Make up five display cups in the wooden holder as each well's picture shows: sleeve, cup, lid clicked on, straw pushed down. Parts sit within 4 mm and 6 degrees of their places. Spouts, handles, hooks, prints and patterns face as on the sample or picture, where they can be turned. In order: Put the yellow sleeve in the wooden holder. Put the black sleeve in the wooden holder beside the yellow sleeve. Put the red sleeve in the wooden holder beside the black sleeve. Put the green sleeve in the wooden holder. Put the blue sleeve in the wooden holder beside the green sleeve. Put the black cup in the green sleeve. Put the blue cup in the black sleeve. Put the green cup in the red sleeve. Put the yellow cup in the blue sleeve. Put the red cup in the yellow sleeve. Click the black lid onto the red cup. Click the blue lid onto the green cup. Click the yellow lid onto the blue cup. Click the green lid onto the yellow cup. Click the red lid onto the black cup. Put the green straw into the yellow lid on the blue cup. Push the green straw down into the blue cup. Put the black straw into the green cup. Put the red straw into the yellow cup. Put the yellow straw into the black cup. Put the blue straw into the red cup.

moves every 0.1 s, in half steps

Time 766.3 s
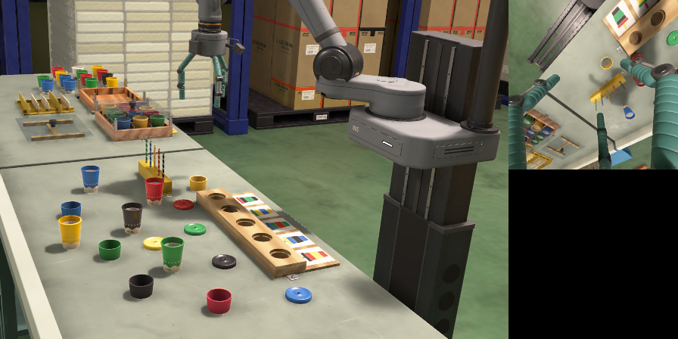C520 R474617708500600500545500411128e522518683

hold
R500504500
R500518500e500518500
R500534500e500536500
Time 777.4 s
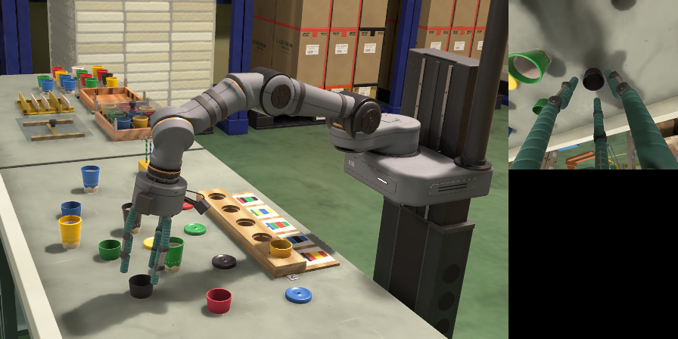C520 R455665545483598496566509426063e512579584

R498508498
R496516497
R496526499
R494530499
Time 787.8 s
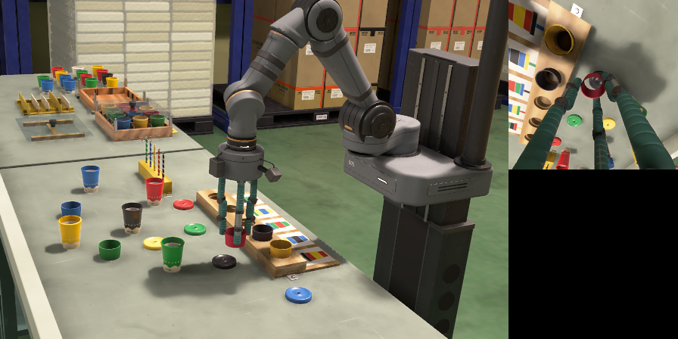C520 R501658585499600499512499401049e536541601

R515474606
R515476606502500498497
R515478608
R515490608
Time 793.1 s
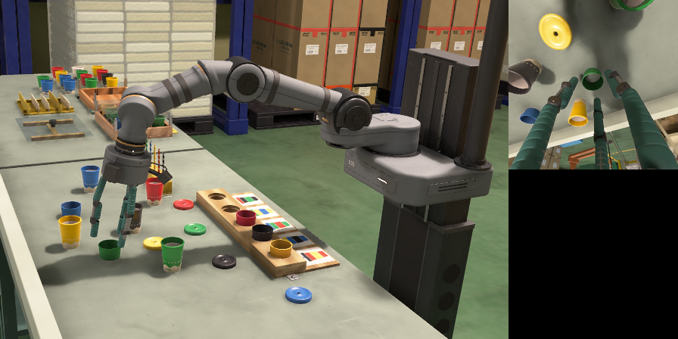C520 R431665583481598496567510426063e498578608

R498508502
R496516501
R494526499
R492530497
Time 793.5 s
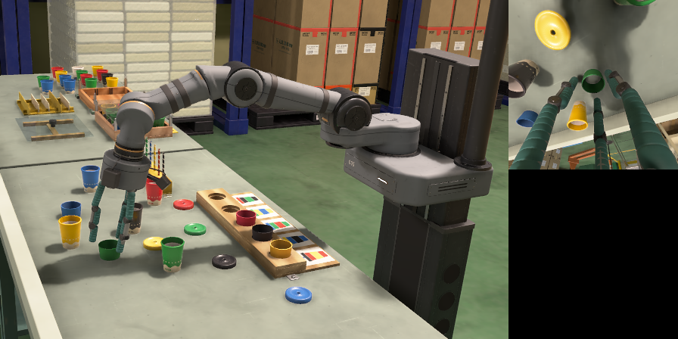C520 R430669583481598496567510426063e497581608

R496526499
R496516499
R498508500
hold
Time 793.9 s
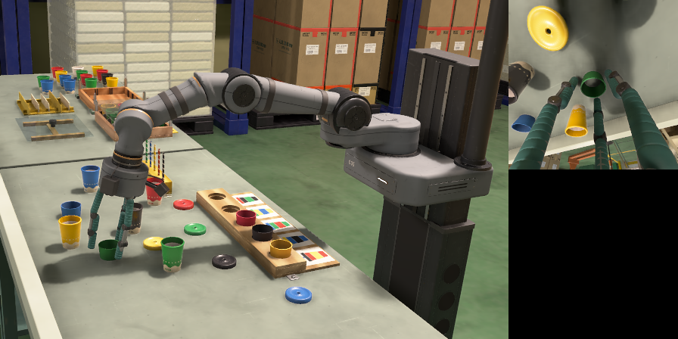C520 R430672583481598496567510426063e496585608

hold
R500500498500500500483
hold
R500500500
hold
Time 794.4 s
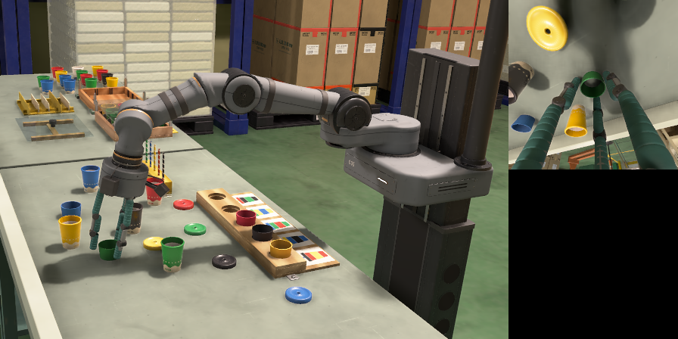C520 R430672583481598496567510426050e496585608

hold
hold
hold
hold
R500486500
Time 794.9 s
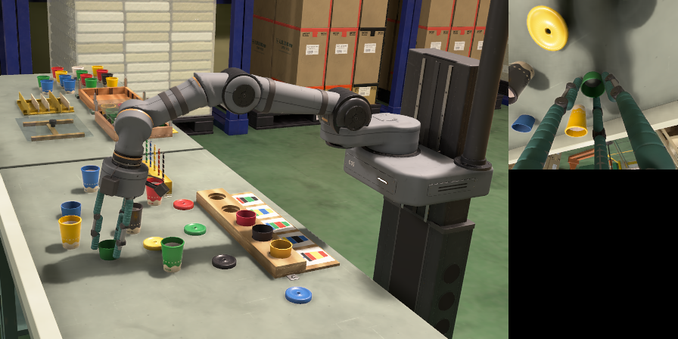C520 R430672583481598496567510426049e496585608

R500468500500502500500
R505442505500510500500
R512422514500518500500
R526422537500526500500
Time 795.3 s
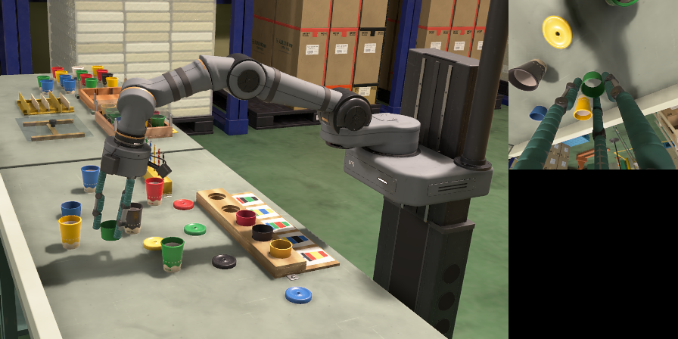C520 R431658585480598497560510420048e499576609

R542436560500530500500
R553462575500530500500
R560488582500530498500
R562504586500530498500
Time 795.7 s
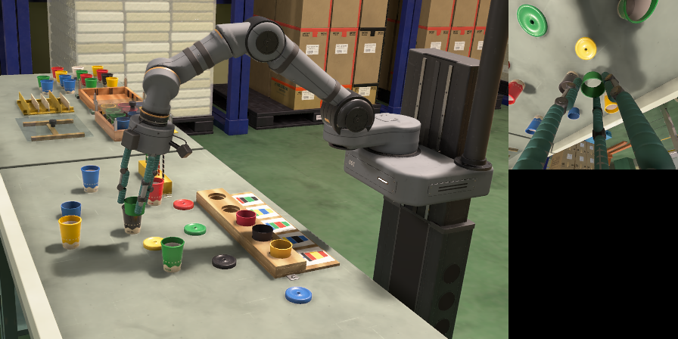C520 R443651602480598501540509409048e508556615

R562510586500530498500
R563512587503530496500
R563512587503528496500
R562512586502528498500e532474526
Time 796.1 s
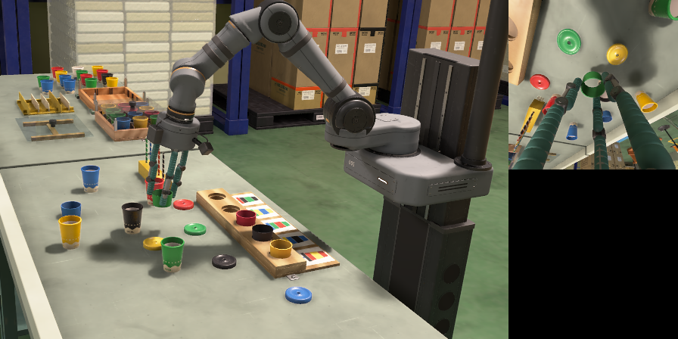C520 R456654621481598506519509402048e516547623

R562512586500530498500e531478528
R562510582500530498500
R562510586502530498500
R560510586502530498500
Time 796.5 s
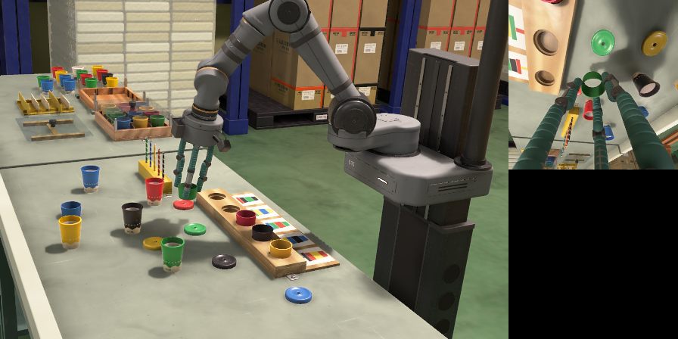C520 R470656640482598510496509400048e523542630

R560512584500530498500
R558514584500528498500
R556514581502528498500
R545514563502524498500
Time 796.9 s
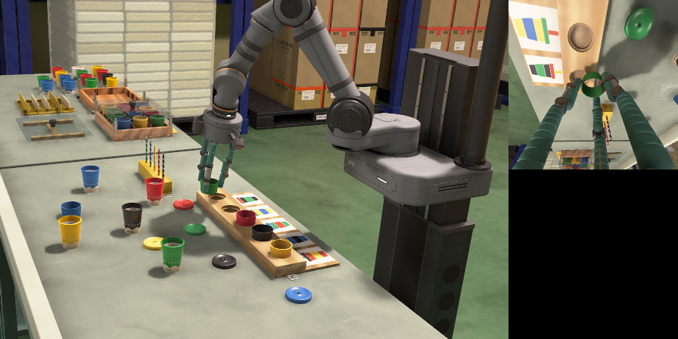C520 R482659658485598513475509404048e527539638

R533516543500516498500
R520516526500508498500
R508512514
R503506505
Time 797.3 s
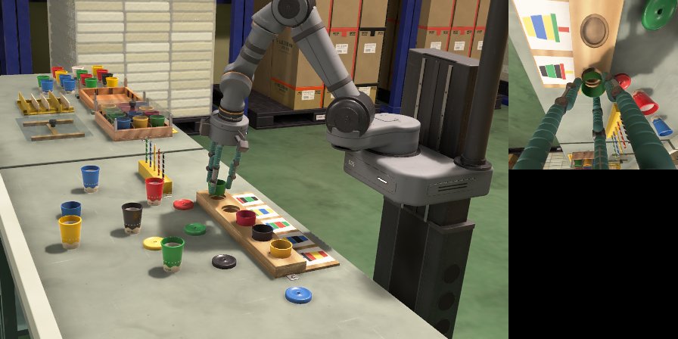C520 R486662663486598514470509405048e527540642

hold
hold
R500508500
R500516500
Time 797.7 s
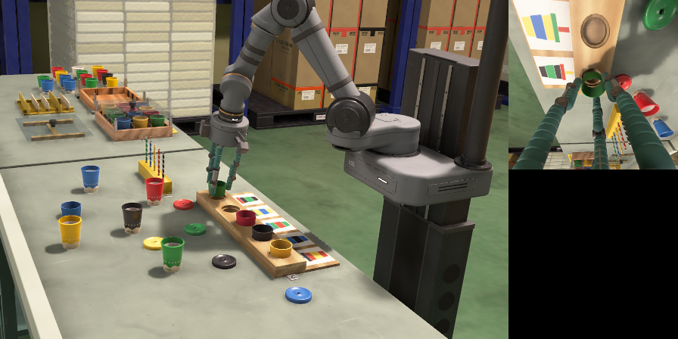C520 R486663663487598514470509405048e526541642

R500518500498502498500
R500516500
R500512502500500500500
R500508500500500502515
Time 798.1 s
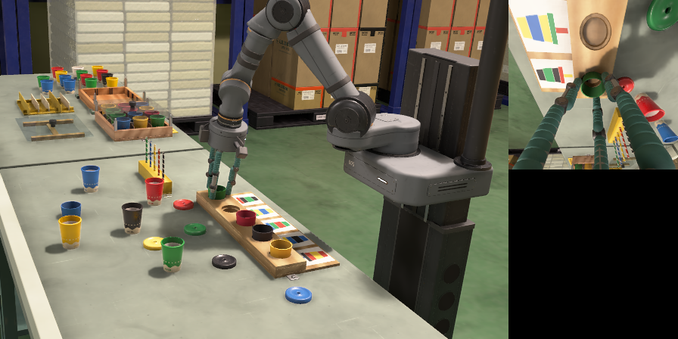C520 R486666663487598513469509405048e524543643

hold
R500502500500500500500
hold
R500500500
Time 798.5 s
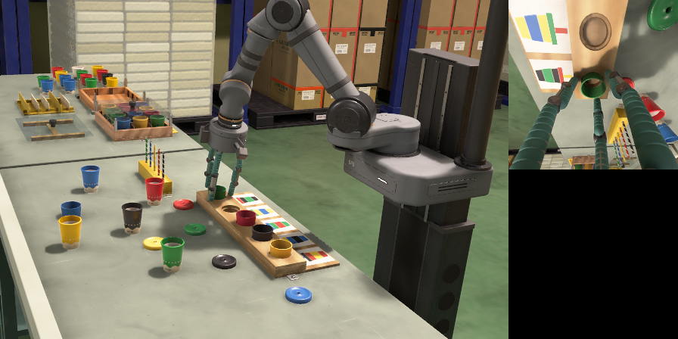C520 R486667663487598513469509405064e524543643

hold
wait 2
R500488500
R500476500
R500458500
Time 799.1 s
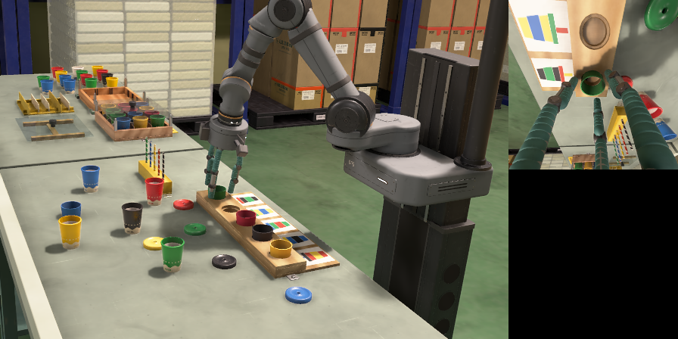C520 R486664663487598513469509405064e525541643

R500448500
R502454500
R502470498
R500486500
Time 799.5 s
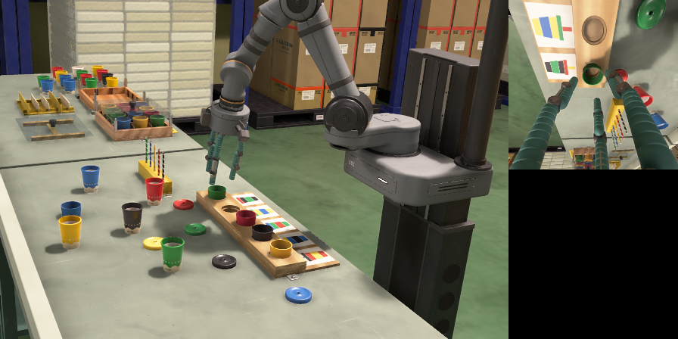C520 R486655662487598513469509405064e531536641

hold
hold
hold
B500499500
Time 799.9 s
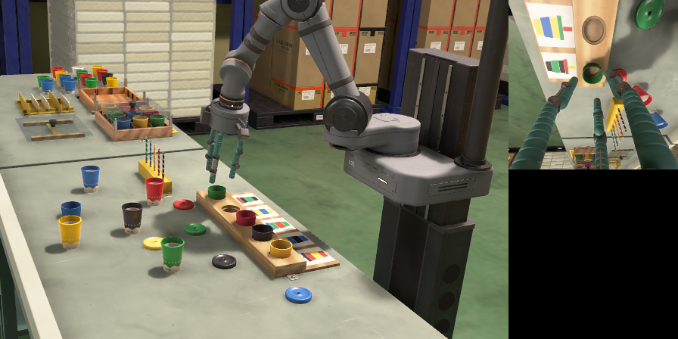C520 R486654663487598513469509405064e532536641

B500492500
B500478500
B500463500
B500452500
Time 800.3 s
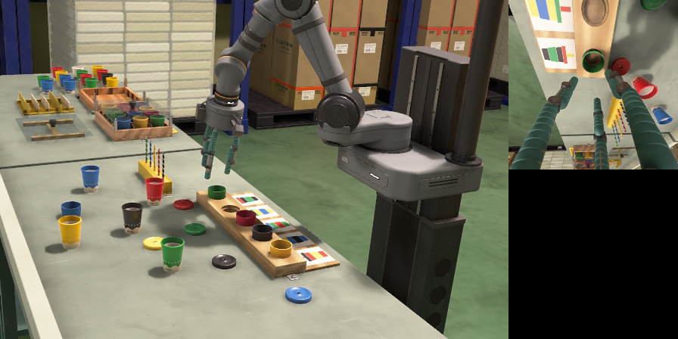C520 R481654673487598514469509405064e528536649

R497502504 B501445499
B501444499
B500447500
B500456500
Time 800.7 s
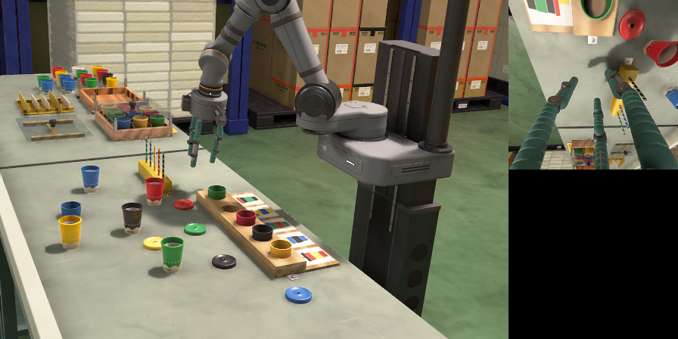C520 R470654695487598513469509405064e517536671

B500468500
B500483500
hold
hold
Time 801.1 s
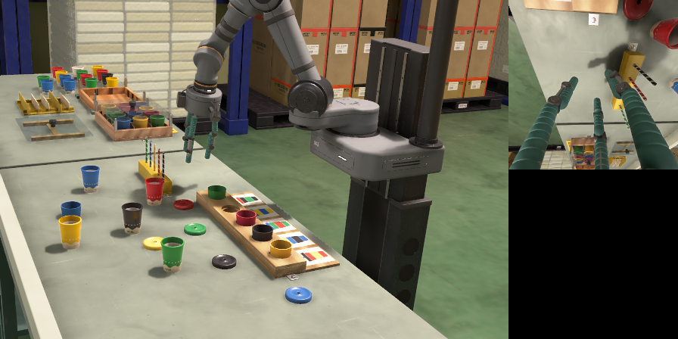C520 R467654700487598513469509405064e513536679

hold
hold
hold
hold
